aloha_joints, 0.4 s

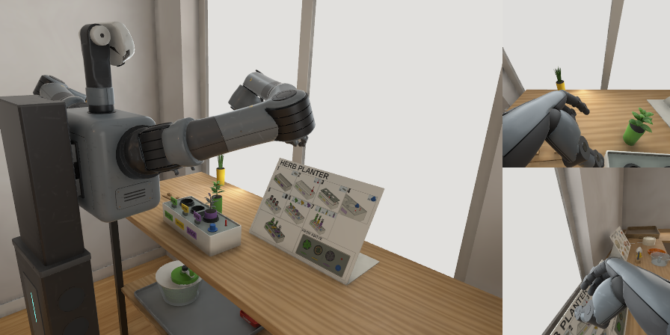R joints 91 81 -68 119 -125 100 -31, 571 -233 372, 70 10 -71, 14 -99 0, 30, tips 17 24 124, 26 70 125, 6 70 125, -13 40 67. L joints 92 111 -119 121 -74 14 -143, 481 252 174, 6 -57 -82, -97 -21 8, 48, tips 17 -2 124, 27 -90 125, 6 -44 75, -13 -40 67. Torso joints 658. Camera -349 -885 616, 71 64 -29, 68 -73 3
[1.605, 1.930, -2.080, 2.113, -1.298, 0.248, -2.502, 0.50, 0.017, -0.002, 0.124, 0.027, -0.090, 0.125, 0.006, -0.044, 0.075, -0.013, -0.040, 0.067, 1.591, 1.418, -1.187, 2.083, -2.173, 1.738, -0.538, 0.31, 0.017, 0.024, 0.124, 0.026, 0.070, 0.125, 0.006, 0.070, 0.125, -0.013, 0.040, 0.067, 0.658]

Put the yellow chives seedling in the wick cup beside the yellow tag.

[1.583, 1.799, -2.046, 1.871, -1.510, 0.246, -2.081, 0.51, 0.017, -0.002, 0.124, 0.027, -0.090, 0.125, 0.006, -0.044, 0.074, -0.013, -0.040, 0.066, 1.591, 1.418, -1.187, 2.083, -2.174, 1.738, -0.539, 0.31, 0.017, 0.024, 0.124, 0.026, 0.070, 0.125, 0.006, 0.070, 0.125, -0.013, 0.041, 0.066, 0.658]
